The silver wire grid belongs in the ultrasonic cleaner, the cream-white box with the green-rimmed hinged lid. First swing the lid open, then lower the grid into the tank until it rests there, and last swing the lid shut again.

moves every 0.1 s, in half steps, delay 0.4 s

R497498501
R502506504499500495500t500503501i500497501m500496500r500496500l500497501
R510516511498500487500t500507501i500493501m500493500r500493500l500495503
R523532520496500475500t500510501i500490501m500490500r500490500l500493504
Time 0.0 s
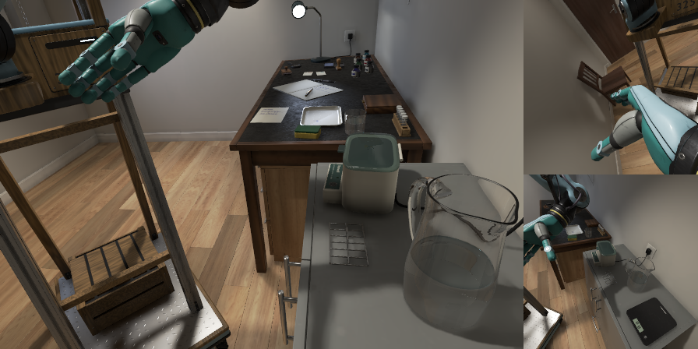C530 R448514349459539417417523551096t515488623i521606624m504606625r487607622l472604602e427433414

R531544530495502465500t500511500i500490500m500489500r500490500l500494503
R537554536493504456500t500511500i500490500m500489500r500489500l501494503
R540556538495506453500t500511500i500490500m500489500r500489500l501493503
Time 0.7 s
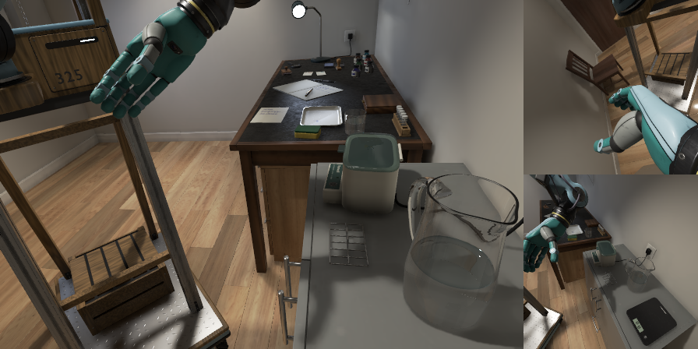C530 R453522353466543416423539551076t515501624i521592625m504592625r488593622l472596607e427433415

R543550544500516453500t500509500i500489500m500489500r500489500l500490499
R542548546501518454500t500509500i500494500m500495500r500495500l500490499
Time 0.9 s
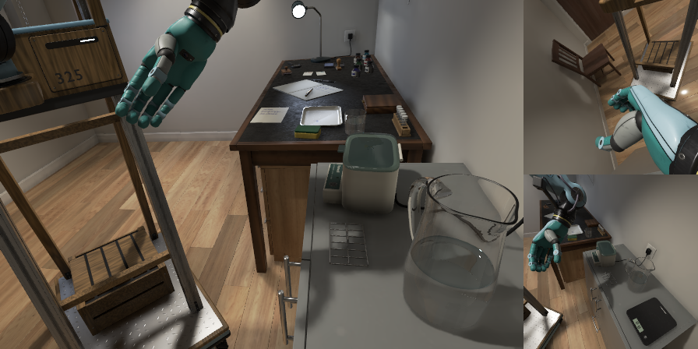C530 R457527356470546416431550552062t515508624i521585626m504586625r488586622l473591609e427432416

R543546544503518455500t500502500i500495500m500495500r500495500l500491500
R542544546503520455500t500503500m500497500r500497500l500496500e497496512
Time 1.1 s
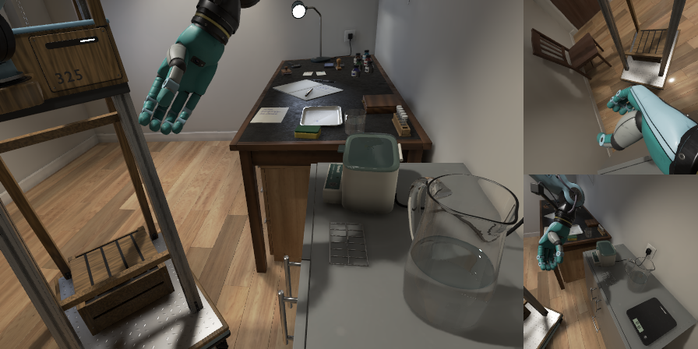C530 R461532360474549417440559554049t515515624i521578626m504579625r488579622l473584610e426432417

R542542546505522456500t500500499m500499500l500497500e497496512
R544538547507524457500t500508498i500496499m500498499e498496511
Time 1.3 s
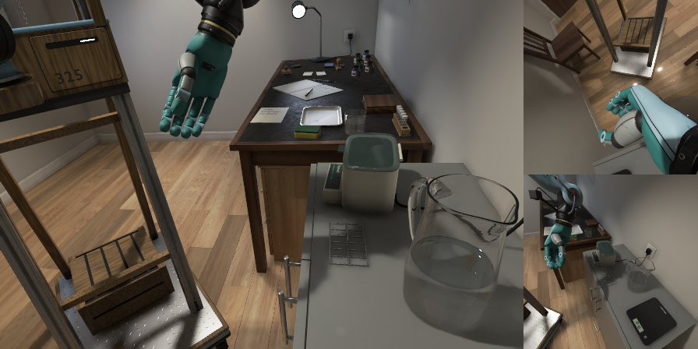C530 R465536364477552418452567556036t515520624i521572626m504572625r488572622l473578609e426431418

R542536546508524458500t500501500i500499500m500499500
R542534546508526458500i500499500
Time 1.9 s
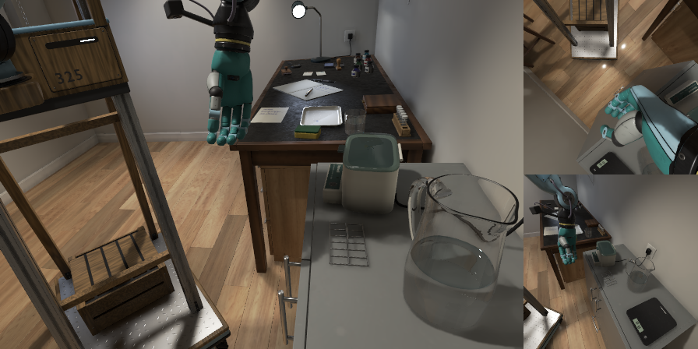C530 R477548375483562423491577564022t515529623i521565625m504567625r488567622l472569609e426431420

R539526544511528462500
R540524542513530463500
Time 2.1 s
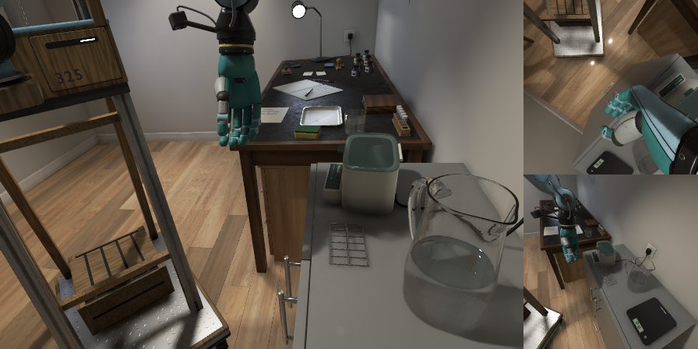C530 R480551379485565426505575565023t515527624i521565625m504566625r488567622l472569609e426431421

R540522542514530464500
R540520542514530464500
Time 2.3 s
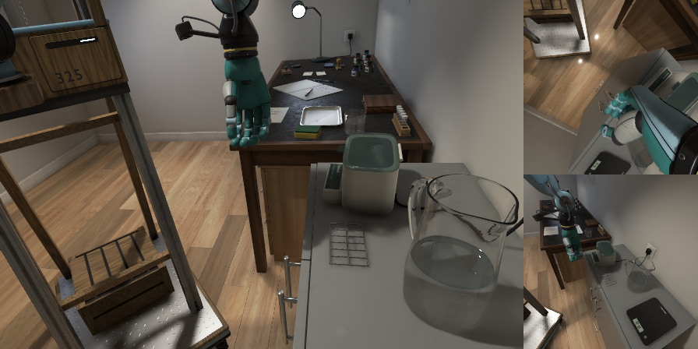C530 R484554384486569429519572566022t515528624i521565625m504566625r488567622l472569609e426431421

R540518542514530464500
R538518541516530465500
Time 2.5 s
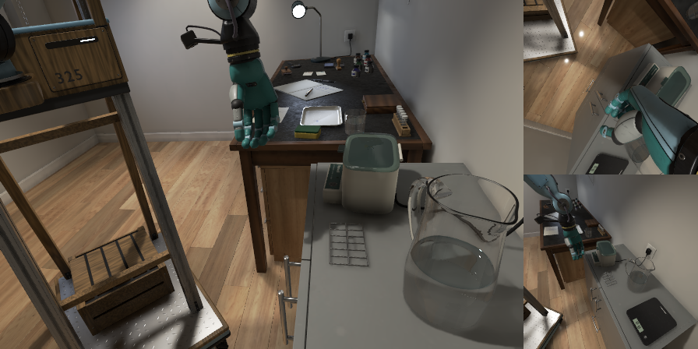C530 R488557387488573432533567566024t515527625i521566625m504567625r488567622l472569609e426431421

R538516539518530466500
R539514537518532466500
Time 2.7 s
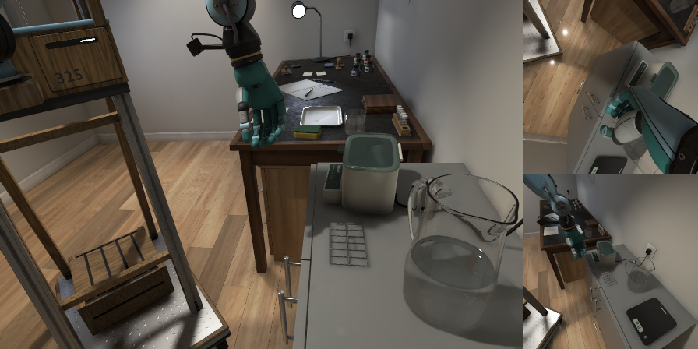C530 R492559391490576436545561565024t515527625i521566625m504566626r488567622l472569609e426431422

R536514538518532466500
R536512538518532466500
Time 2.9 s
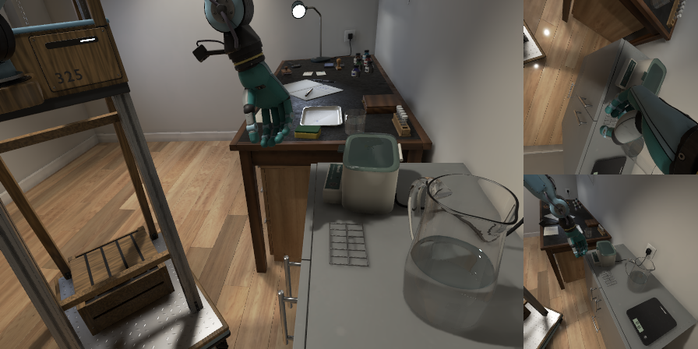C530 R495561395492580440557553563024t515527625i521566625m504566626r488567622l472569609e427432422

R534512537519530467500
R535510535519530467500
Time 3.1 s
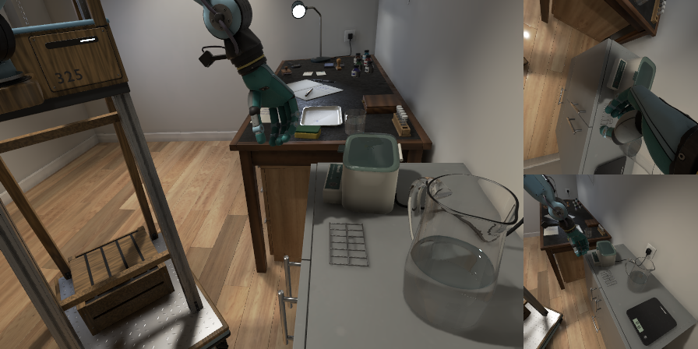C530 R499563398495583445567543560024t515527625i521566625m504566626r488567622l472569609e427432421

R533508534521530468500
R533506534521530468500e510522464
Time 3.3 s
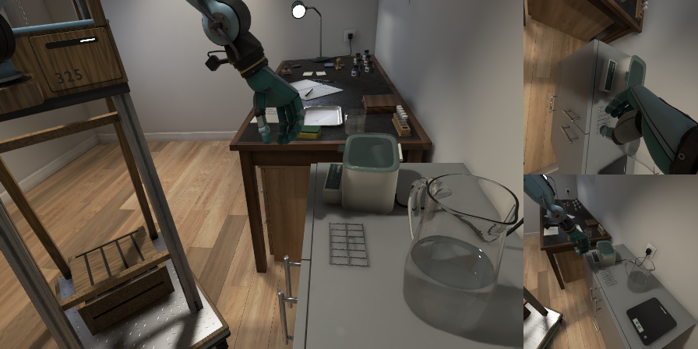C530 R503564402498586450577533555024t515527625i521566625m504566626r488567622l472569609e428433420

R533506531521530468500e513524463
R531506530521530468500e514528464
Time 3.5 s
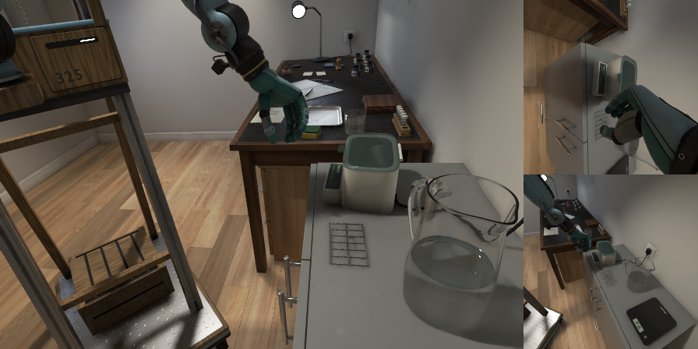C530 R506566405502589454584523549024t515527625i521566625m504566626r488567622l472569609e429434418

R531504530521530468500e517530468
R529504529521530468500e517534471
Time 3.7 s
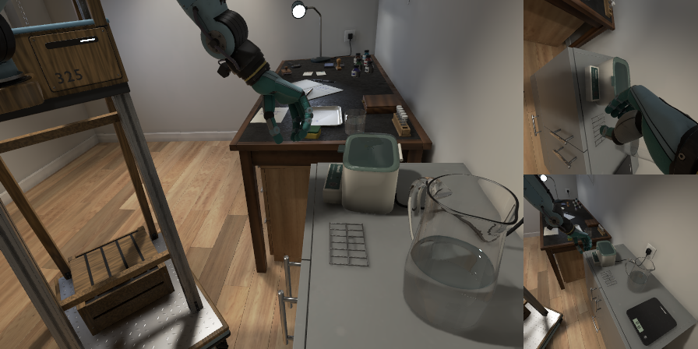C530 R509567408507591459590512542024t515527625i521566625m504566626r488567622l472569609e429436416

R528502528521530468500
R526502527522530467500
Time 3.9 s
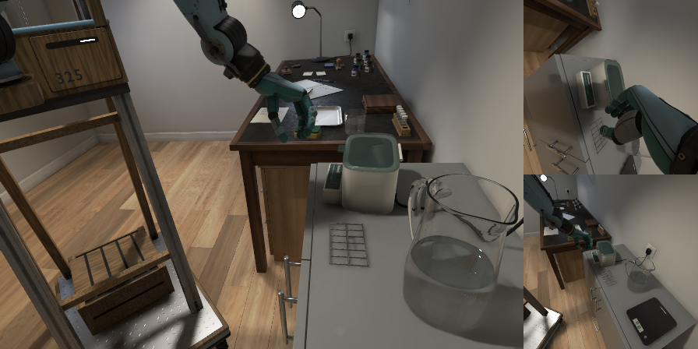C530 R512568411512593464594501534024t515527625i521566625m504566626r488567622l472569609e430438413

R526500527522528467500
R525500524522528467500
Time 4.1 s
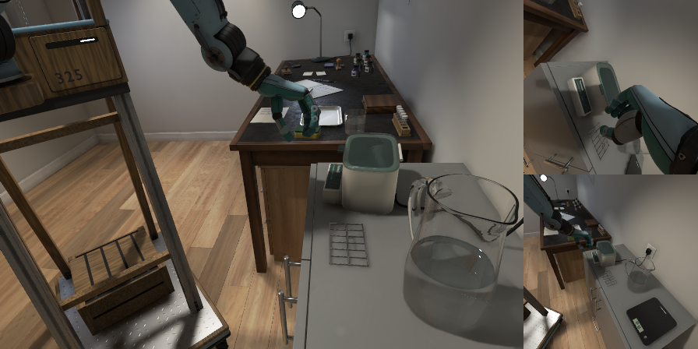C530 R515568414517593469596491525024t515527625i521566625m504566626r488567622l472569609e432440410

R525498524522528467500
R523500523522526467500
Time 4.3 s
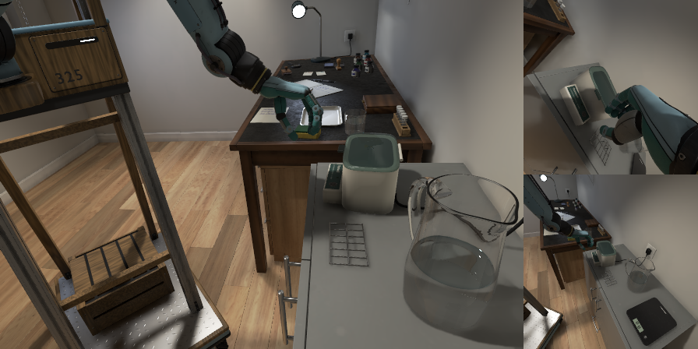C530 R518569416523593473597481516024t515527625i521566625m504566626r488567622l472569609e433443408

R520500521521524468500
R517498519517522471500
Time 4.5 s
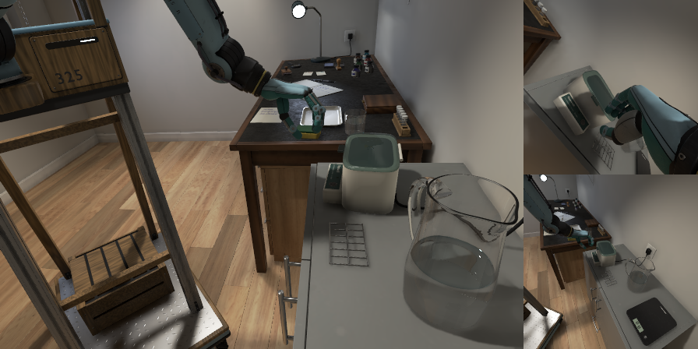C530 R521569419530592477595470506024t515527625i521566625m504566626r488567622l472569609e435446406

R510498515512516479500
hold
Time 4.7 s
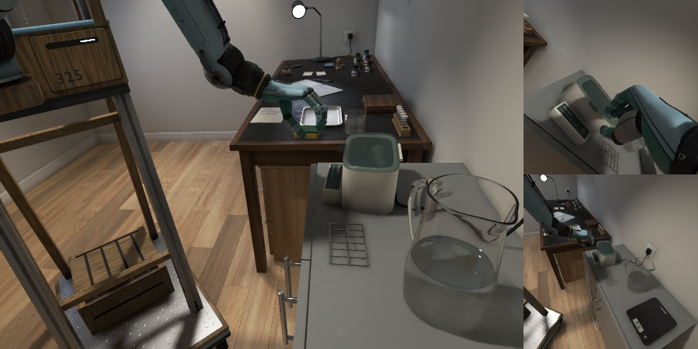C530 R523569421537591480592461496024t515527625i521566625m504566626r488567622l472569609e437450405

R501498503
hold
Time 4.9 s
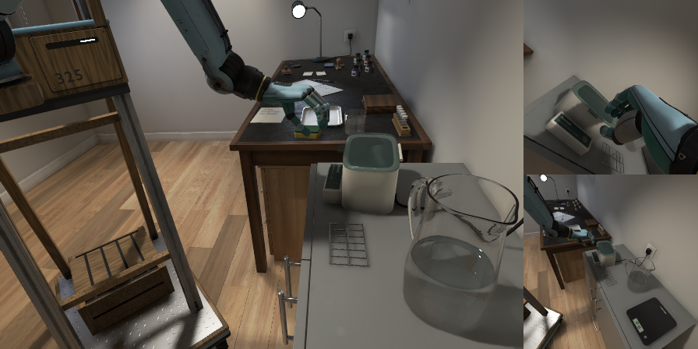C530 R526569423544588483587453486024t515527625i521566625m504566626r488567622l472569609e439454405

hold
hold
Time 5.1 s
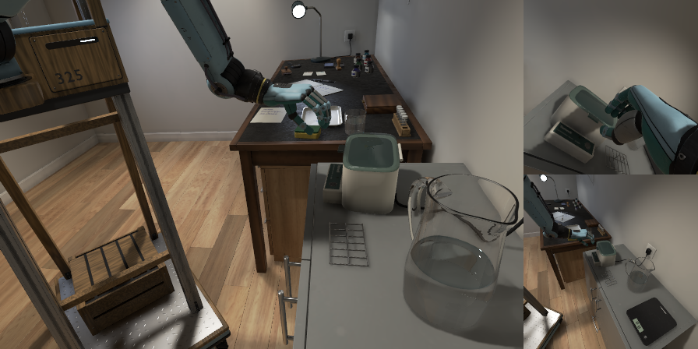C530 R527568424550585484583448479024t515527625i521566625m504566626r488567622l472569609e441457405

hold
hold
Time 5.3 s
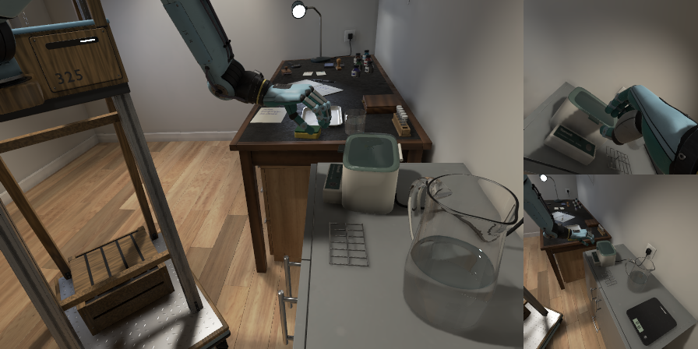C530 R528568424551585484582447477024t515527625i521566625m504566626r488567622l472569609e441457405

R497496501
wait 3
R500508500498500492500
R502520501496502484500
R507538500493502473500
R512548500491504464500
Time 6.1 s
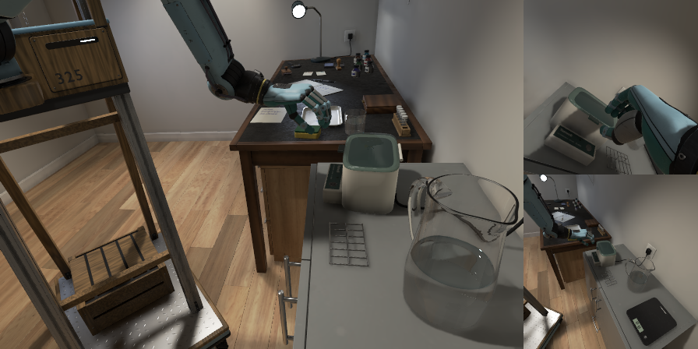C530 R528568424551585484582447478024t515527625i521566625m504566626r488567622l472569609e441457405

R514556499491504460500
R516556500490504459500
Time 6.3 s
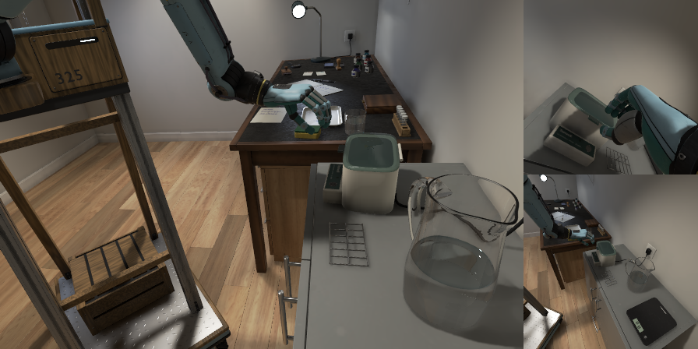C530 R528569424552583483580445478024t515527625i521566625m504566626r488567622l472569609e441458405

R524550495491504464500
R533540492492502470500
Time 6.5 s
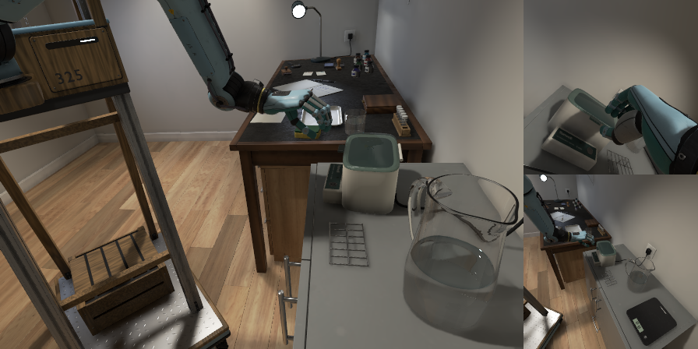C530 R529572424559579481576438478024t515527625i521566625m504566626r488567622l472569609e444463406

R537524489495502481500
R538512487497500489500
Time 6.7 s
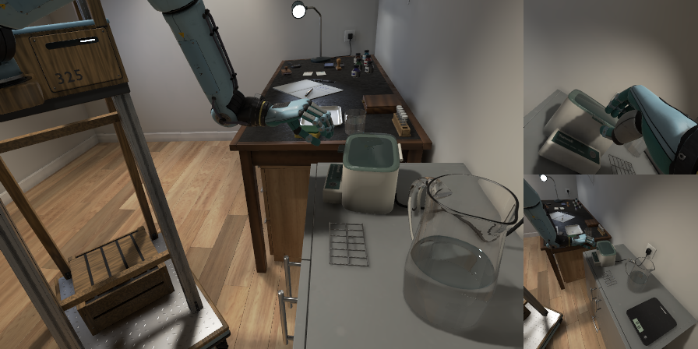C530 R531577424567571478568429479024t515527625i521566625m504566626r488567622l472569609e447472407

R534502490
R529498490
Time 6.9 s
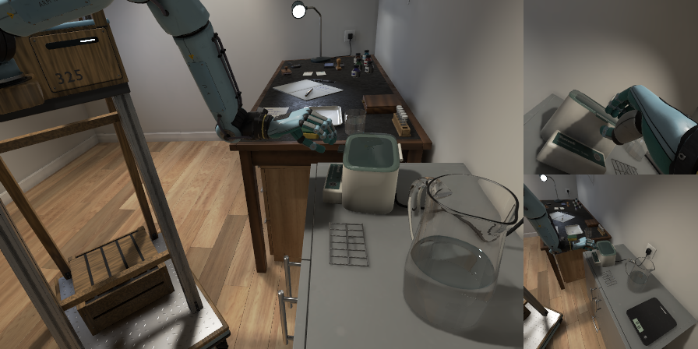C530 R533581424574563476560422481024t515527625i521566625m504566625r488567622l472569609e450482409

R518498492
hold
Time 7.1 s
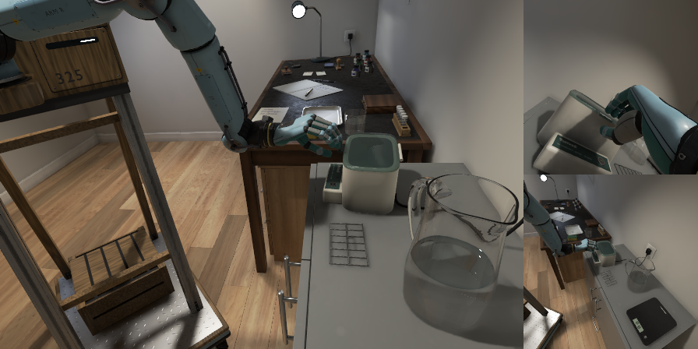C530 R537583422577558474555419481024t515527625i521566625m504566625r488567622l472569609e452489410

hold
hold
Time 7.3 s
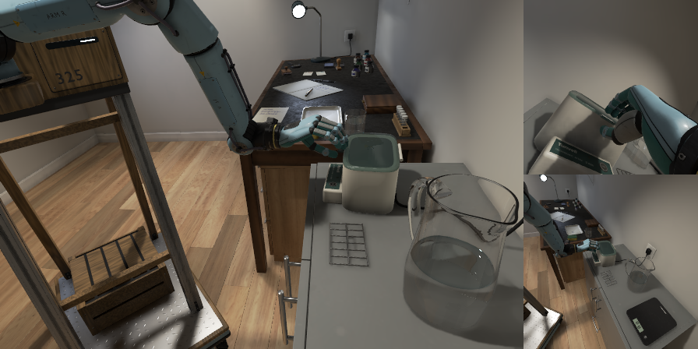C530 R540583421578557475554418482024t515527625i521566625m504566625r488567622l472569609e452491410

R500484500501502503500t500504500i500498500m500498500r500498500l500498500
R503468499501502505500t500504499i500499500m500499500r500496500l500497500
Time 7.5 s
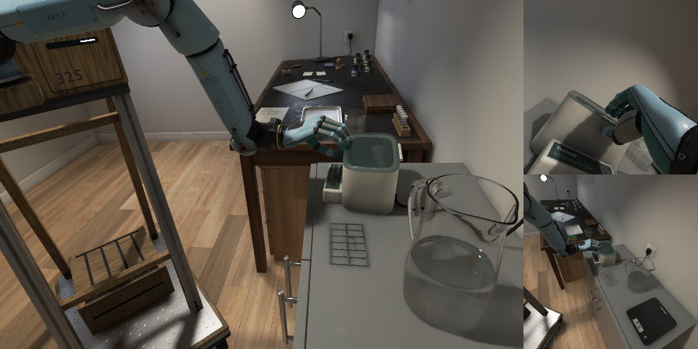C530 R542583421578557475554418482024t515527625i521566625m504566626r488567622l472569609e452491410

R508448498503500511500t501510498i500496499m500497499r500497500l500497500
R515438495505500515500t500501500i500498500m500498500
R526426492506500517500t500505499i500498500m500498500r500496500l500496500
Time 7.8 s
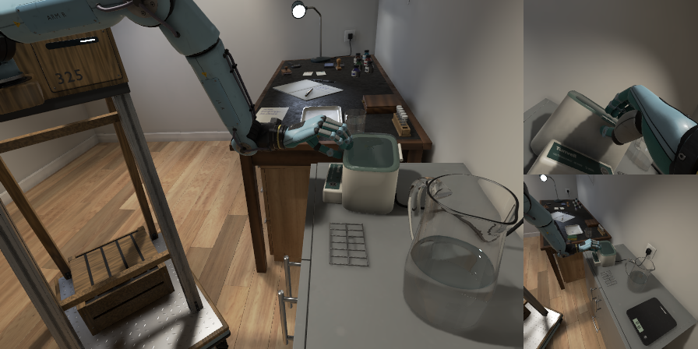C530 R542583421578557475554418482024t515527625i521566625m504566626r488567622l472569609e452492410

R535420488507500520500t500508497i500496499m500498499l500496500
R544418484506500522500t500498500i500499500m500499500r500501500l500501500
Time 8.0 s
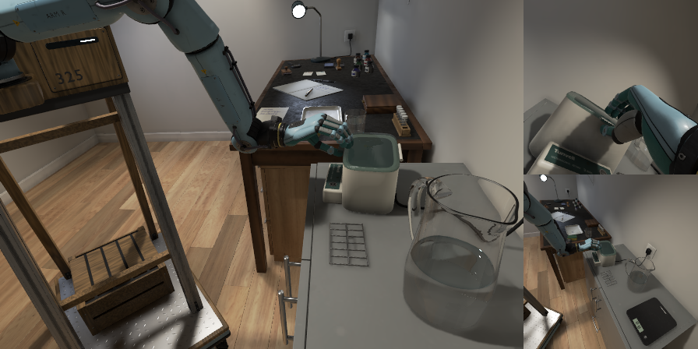C530 R542581421577558474555419481021t515529625i521565625m504565626r488565622l472567609e452489410

R552420482507500523500i500501500r500502500l500502500
R561428480507500523500t499492502i500502501
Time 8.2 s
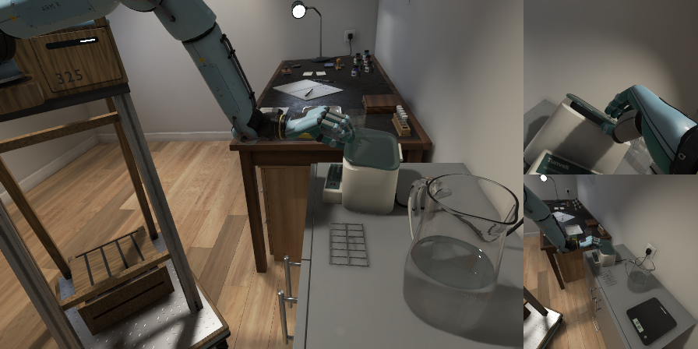C530 R543577420575562475559421480015t516533624i521563625m504564625r488564622l472566609e451484409

R567436477507500523500t500495501r500501500
R574446474507500523500
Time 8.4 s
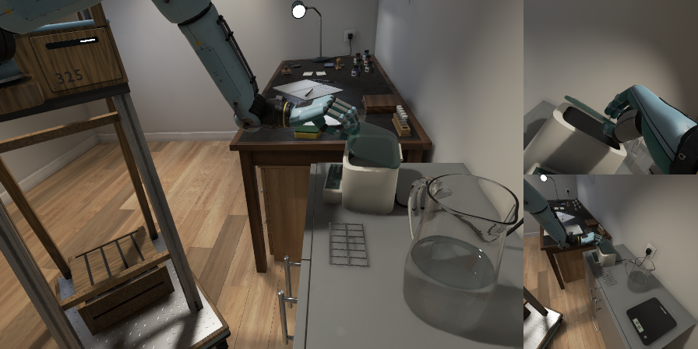C530 R546571419571566476563425479013t515535623i521562625m504563625r488561622l472563609e449477408

R578454474507500523500
R578466474508500521500t500501500
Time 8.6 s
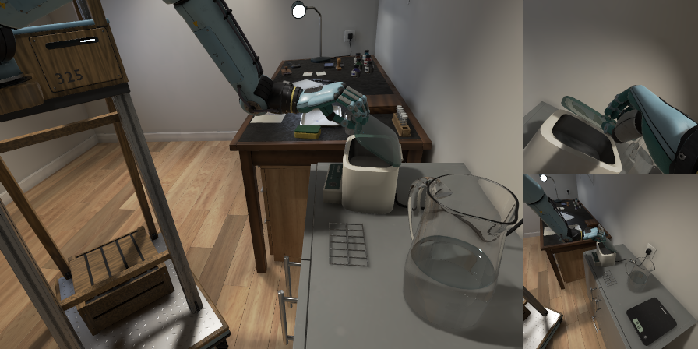C530 R550565418566571477568430477014t515533624i521562625m504562625r488563622l472565609e447470407

R577474476507500520500t500502500
R566484479506500517500t500503500
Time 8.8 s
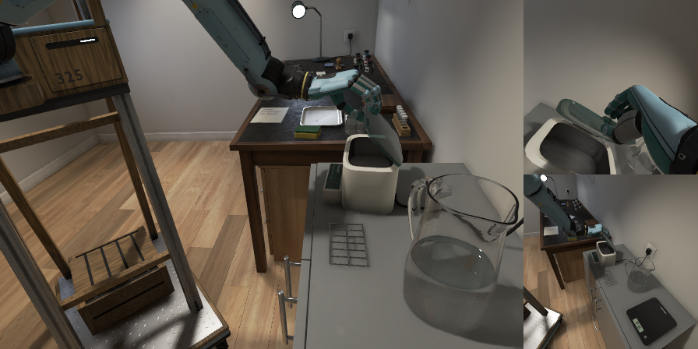C530 R556559416561576479572435476018t515529624i521563625m504562625r488563622l472565609e445466407

R557490483506500513500
R544496484506500510500
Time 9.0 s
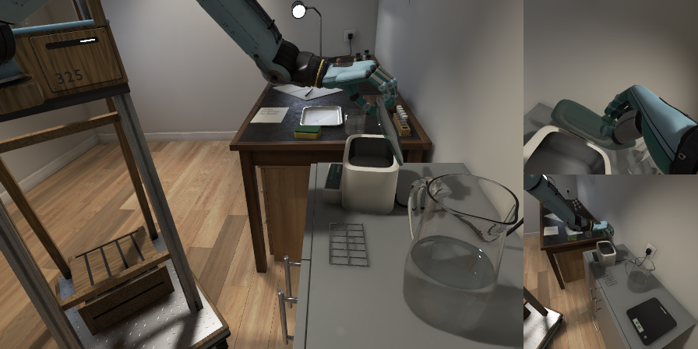C530 R562556414556581481577441474020t515528625i521563625m504562625r488563622l472565609e445465408

R537498489503498507500
R523498493
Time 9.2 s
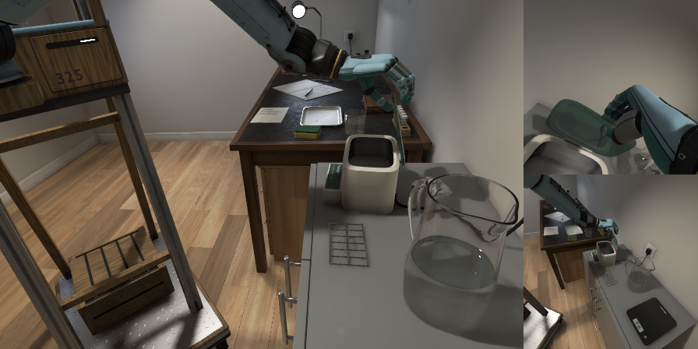C530 R569554411550585482580447473019t515528625i521563625m504562625r488563622l472565609e446467410

hold
R502496501500500500500
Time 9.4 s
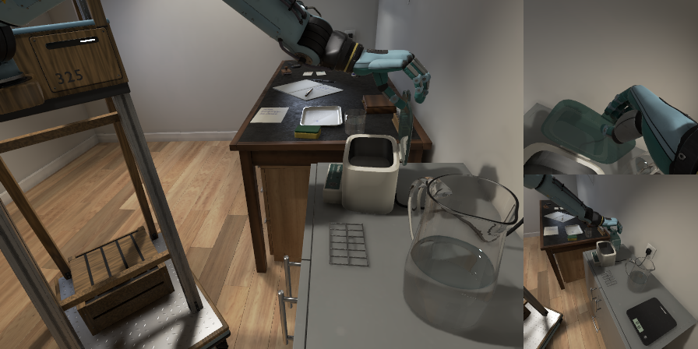C530 R574553410546587484583451472017t515530625i521563625m504562625r488564622l472565609e447469412

hold
hold
